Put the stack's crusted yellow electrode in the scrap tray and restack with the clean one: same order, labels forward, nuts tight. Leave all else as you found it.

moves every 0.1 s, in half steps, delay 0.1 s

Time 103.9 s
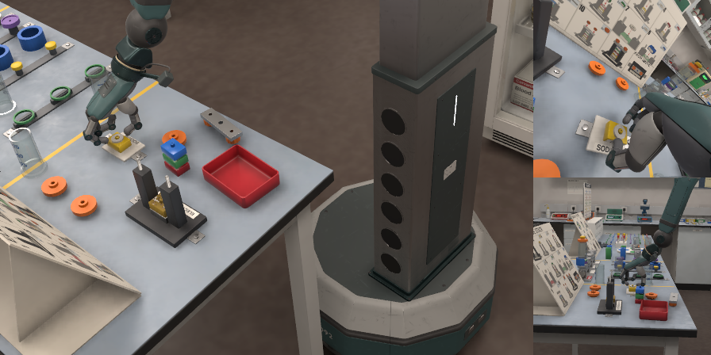C544 R406738531500600500411500454019t517523607i517570608m506543573e463605565

R502446498500498500500
R505418492
R512408477500496500500
R524412456500490498500
R536428435502486498500
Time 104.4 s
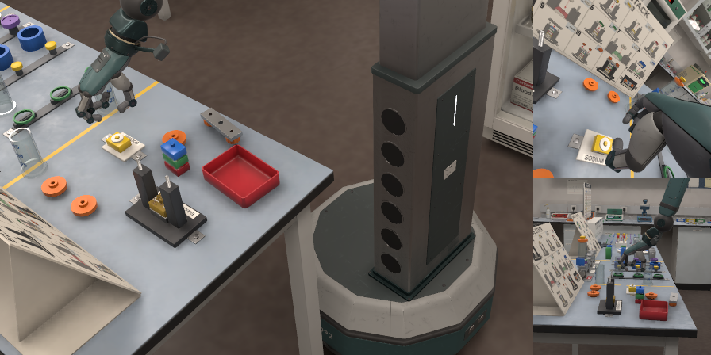C544 R408718526499600500413499450018t517524606i517571608m506543574e464586562

R545448420500482498500
R550468408500480500500
R553484404500480500500
R555494403500480498500
R557500403500480498500
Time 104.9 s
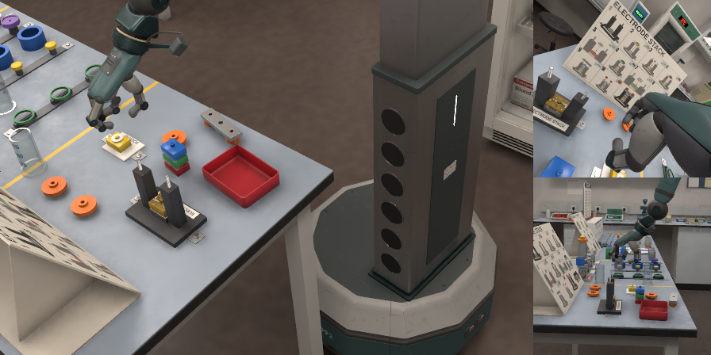C544 R419710506499600500422500437018t517524606i517571608m506543574e471579553

R555500407498482500500
R550502412498484500500
R543502426500486500500
R533504447500490500500
R521504466500494500500
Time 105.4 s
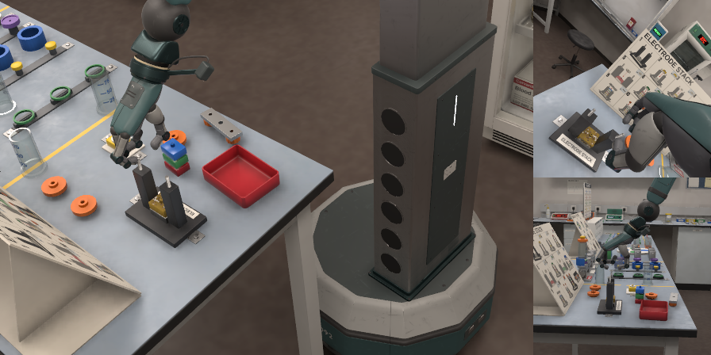C544 R432711483500600501433500426018t517524606i517571608m506543574e481584542

R512504479
R507504489500498500500
hold
R502500500
hold
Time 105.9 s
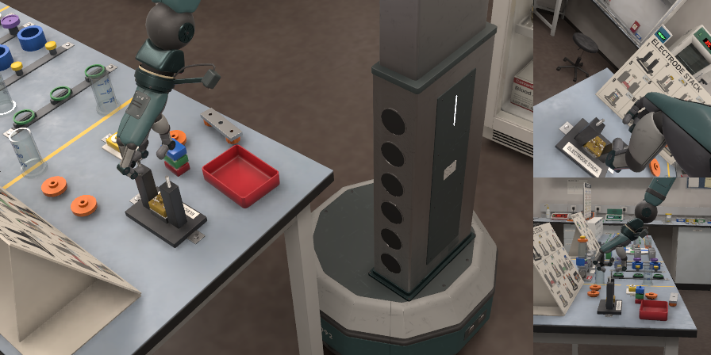C544 R434712480500600501434501425018t517524606i517571608m506543574e482585540

hold
Rt500499501i500501501m500500501
Rt501494509i499508510m499501512
Rt502482517i501521517m498510532
Rt499471515i503528513m498538546
Rt500473507i504521505m499559536
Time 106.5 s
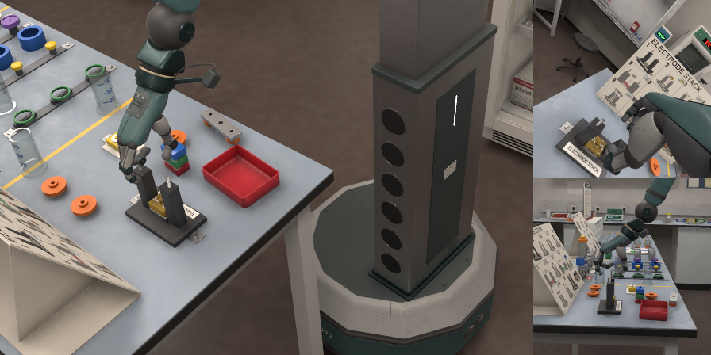C544 R434712480500600500434500425054t518505623i517593625m504555609e482585540

Rt498484500i504509500m500544516
Rt498493499i502505499m500525501
Rt498497499m500511499
Rm500507500
hold
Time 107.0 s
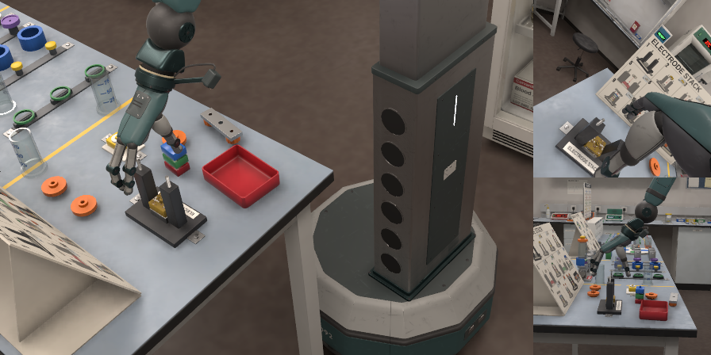C544 R434712480500600500434500425096t515488623i521605624m504605625e482585540

R500502500t500516501i500484501m500487500
R500506500t500517501m500488500
R500514500t500515501i500488500m500488500
R500522500t500513500i500489500m500488500
R502530502t500513500i500488500m500488500
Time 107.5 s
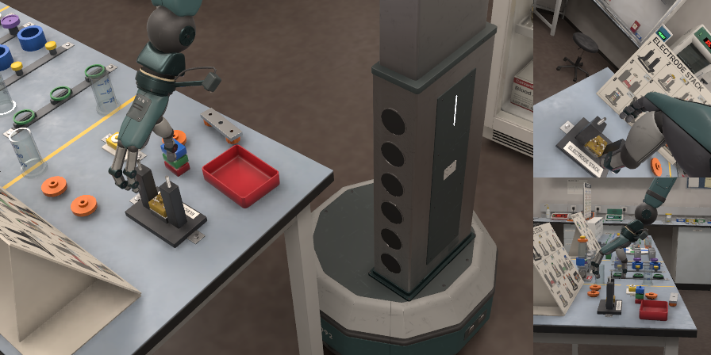C544 R434715480500600501434501425066t515508624i521587625m504590625e481588540

R502536502t500506500i500489500m500488500
R500538500t500504500i500495500m500495500
R500540500t500503500m500495500
R500536500t500502500i500498500m500499500
R500532500t500506499i500495499m500498499
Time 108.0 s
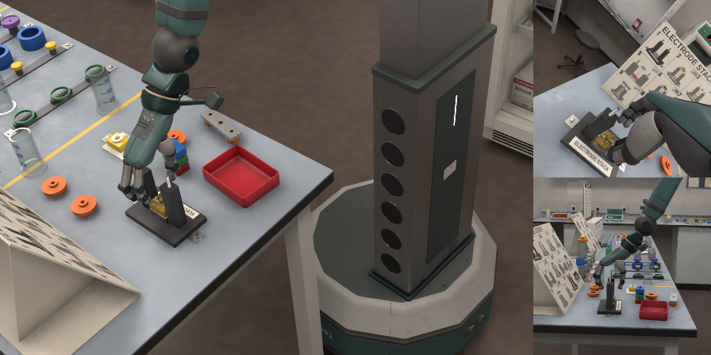C544 R434724481500600501434501425046t515516624i521577625m504578625e481596540

R500526500t500501500i500498500m500499500
R502524502i501502500m500498500
R500520502
R500516500i500502500
R500512500
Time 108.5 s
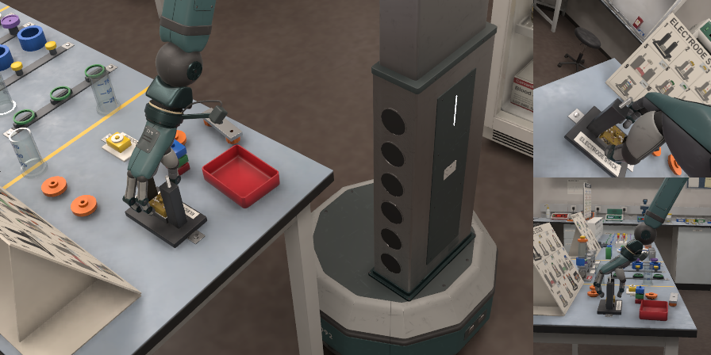C544 R434731480500600501434501425043t515518624i521576625m504576625e482604541

R502508500
R500506500
R500504500
hold
hold
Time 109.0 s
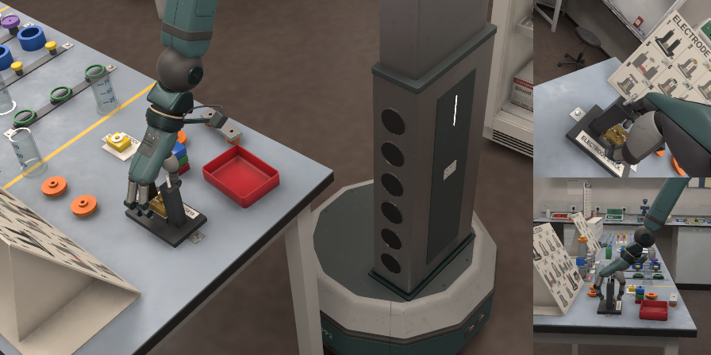C544 R434732480500600500434500425043t515518624i521576625m504576625e482606541

Rt500505500i500496500m500495500
hold
R500502500i500496500m500495500
Rt500504500i500496500m500495500
Rt500504500i500496500m500496500
Rt500504500i500496500m500496500
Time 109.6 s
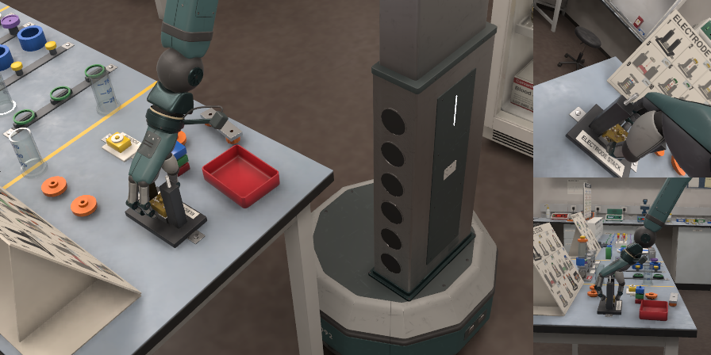C544 R434733480500600500434500425030t515524624i521570625m504568625e482606541

Rt500504500i500496500m500495500
Rt500499500i500496500m500501500
Rt500502500i500499500m500499500
Rt500508498i500498499m500498499
Rt501514497i500495499m500496499
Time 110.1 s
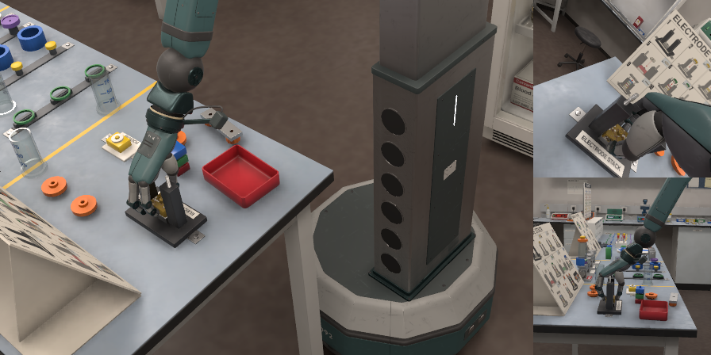C544 R434732480500600500434500425028t515524625i521567625m504567626e482606541

Rt501514496i500493498m500495498
Ri500492498m500494498
Ri500491498
hold
hold
R502480502
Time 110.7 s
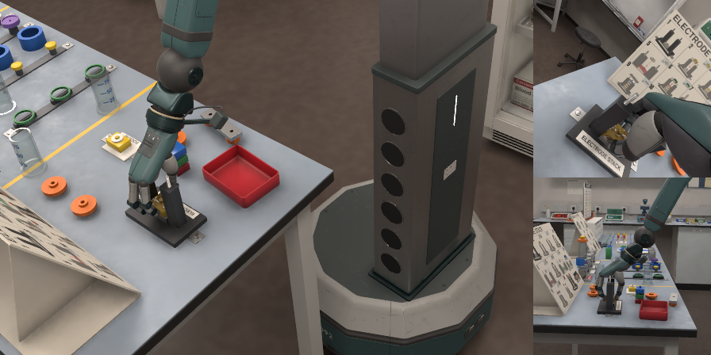C544 R434732480500600500434500425025t516526624i521567625m504567625e482606541

R502456502
R500430500
R500416500
R500422500500500500500
R500434500
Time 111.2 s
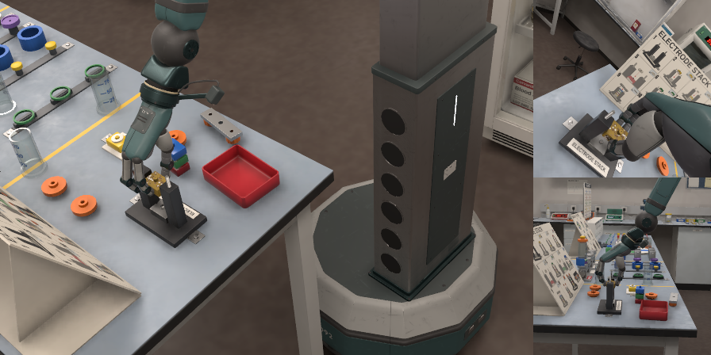C544 R434717481500600500434500425025t516527624i521567625m504567625e481593540

R504446502
R511452507
R532464519500498500500
R555476531500496500500
R578492545500494500500
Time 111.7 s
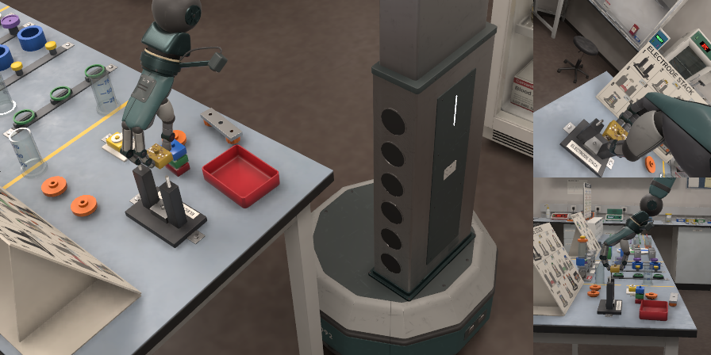C544 R440705484499600500435499424025t516527624i521567625m504567625e484575541

R590504552502494498500
R595518555502492498500
R592532552500492500500
R578550545500492500500
R561562534
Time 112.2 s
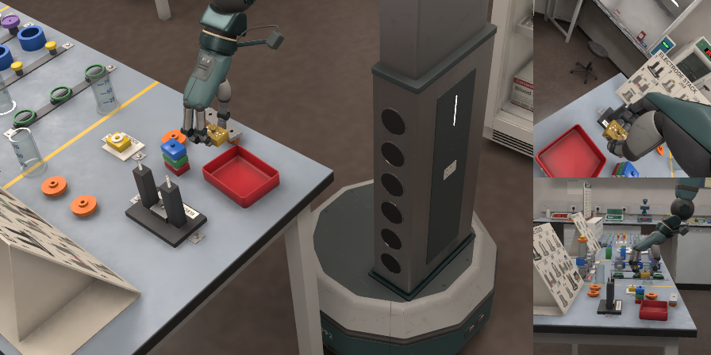C544 R463711498499600500441499420025t516527624i521567625m504567625e488572538

R538562522500496498500
R519550510
R508534503
R502520500
R500508500
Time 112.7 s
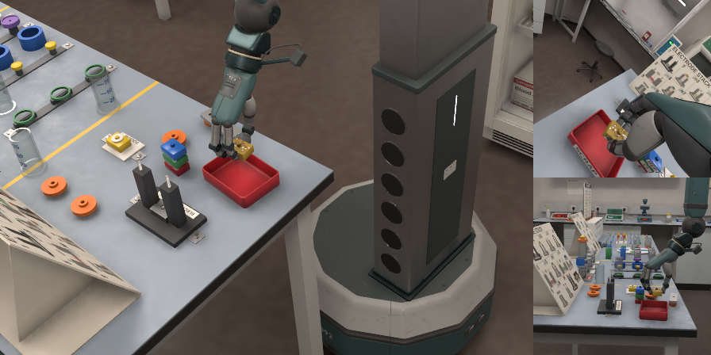C544 R469722501500600500442500419025t516527624i521567625m504567625e488582535

hold
R500500500
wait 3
R496516500500500500500
R494536499
R496546502
